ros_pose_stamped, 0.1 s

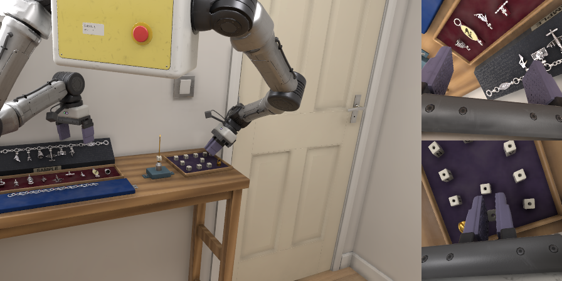R 488 -133 51, -33 55 -77, 86 51 0, 14. L 202 258 133, 2 -11 -99, 28 96 -10, 94. Base. Camera -922 -379 567, 93 16 -32, 20 -98 8
right_pose: {position: {x: 0.4881, y: -0.1325, z: 0.0505}, orientation: {x: -0.465, y: -0.817, z: -0.170, w: 0.296}}
right_gripper: {position: 0.0136}
left_pose: {position: {x: 0.2018, y: 0.2579, z: 0.1329}, orientation: {x: 0.139, y: 0.989, z: -0.055, w: 0.019}}
left_gripper: {position: 0.0940}
base: {forward: 0.0000, left: 0.0000, turn_left: 0.000}

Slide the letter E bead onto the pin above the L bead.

right_pose: {position: {x: 0.4705, y: -0.1194, z: 0.0845}, orientation: {x: -0.458, y: -0.819, z: -0.167, w: 0.301}}
right_gripper: {position: 0.0097}
left_pose: {position: {x: 0.2018, y: 0.2577, z: 0.1329}, orientation: {x: 0.139, y: 0.989, z: -0.055, w: 0.019}}
base: {forward: 0.0000, left: 0.0002, turn_left: 0.000}
